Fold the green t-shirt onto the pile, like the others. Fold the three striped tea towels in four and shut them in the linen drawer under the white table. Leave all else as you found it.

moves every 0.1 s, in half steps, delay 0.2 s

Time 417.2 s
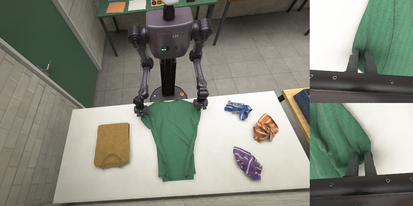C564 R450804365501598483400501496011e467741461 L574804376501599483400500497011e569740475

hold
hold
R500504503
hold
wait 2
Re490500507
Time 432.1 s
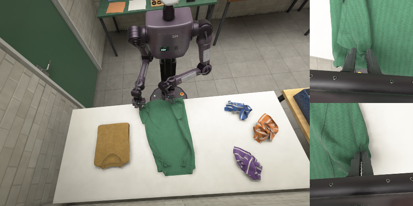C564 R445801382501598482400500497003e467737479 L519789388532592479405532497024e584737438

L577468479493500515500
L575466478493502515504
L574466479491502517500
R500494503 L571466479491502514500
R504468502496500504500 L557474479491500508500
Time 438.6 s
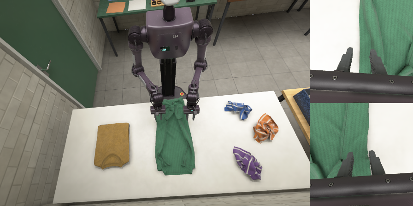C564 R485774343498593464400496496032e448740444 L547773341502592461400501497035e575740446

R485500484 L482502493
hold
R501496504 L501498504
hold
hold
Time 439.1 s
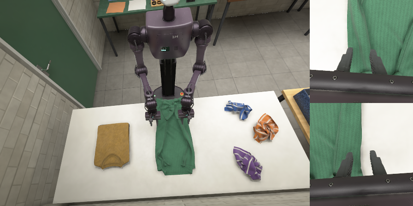C564 R479775334502593463400500496035e455740441 L539775336501593462400500497035e572739440

R500500500
hold
hold
hold
hold
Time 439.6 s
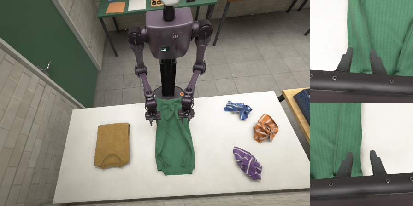C564 R479775334501593463400500497035e454740441 L539775336501593462400500497035e572739440

hold
B504500500
B512500500
B521500500
B529500501
B536500501
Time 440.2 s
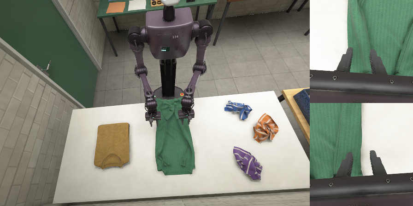C564 R479775332501593462400500497035e455740439 L539775334501592462400500497035e572739437

B541500500
B545500500
B547500501
B548500501
B547500501
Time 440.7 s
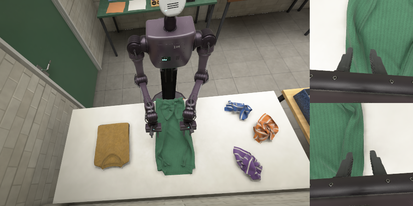C564 R480775309501593463400500496035e455740418 L540775311501593462400500497035e573739417

B545500501
B541500500
B535500500
B528500500
B521500500
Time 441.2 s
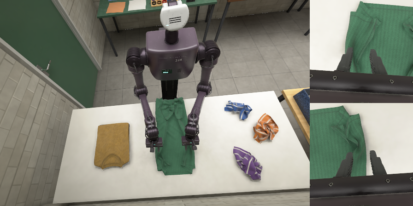C564 R481775283501593463400500496035e456740393 L541775286501593462400500497035e574739392

B513500500
hold
hold
L499500501500500500497 B500500500
L489522486503500500500
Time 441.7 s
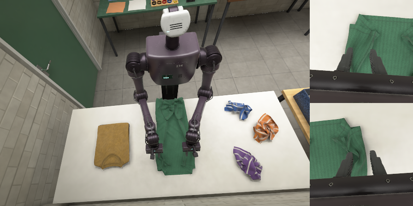C564 R481775276502593463400500496035e456740383 L541775278501593462400500497035e574739382

L479548470506500500500
L474556464506500500500
L474554467506502500497
L475550471506502500500
L477548473504500502500
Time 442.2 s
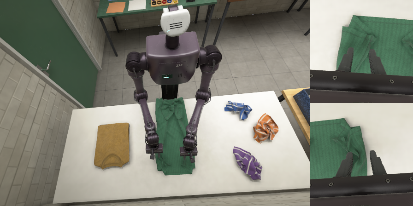C564 R481775275502593463400500496035e456740382 L536785271502594466400500497029e570737376

L486544483
L497540497
L503536503
L501532504
L500518503
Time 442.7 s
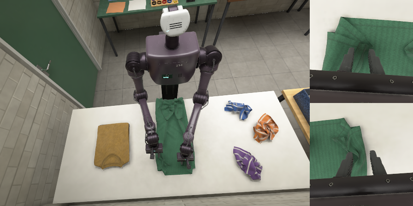C564 R481775276502593463400500496035e456740383 L532799266501595469400500497029e563733368

L501504501
hold
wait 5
L503498503
hold
hold
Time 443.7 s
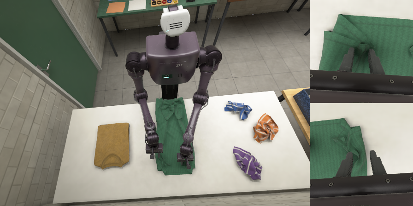C564 R481775276502593463400500496035e456740383 L533802266501595469400500497029e563733367

hold
hold
L500500503
L500502503
hold
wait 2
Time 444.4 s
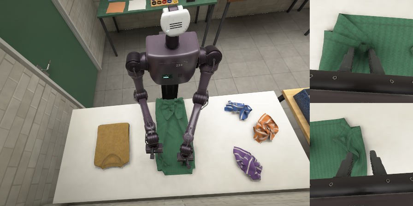C564 R481775276502593463400500496035e456740383 L533803267501595469400500497029e563733368

L501500501
hold
hold
L500500503
L500500503500500500492
hold
L501500501
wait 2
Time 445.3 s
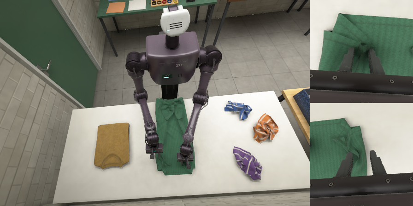C564 R481775276502593463400500496035e456740383 L533803266501595469400500497029e563733367

L500500503
L500500503500500500492
hold
L501500501500500500497
hold
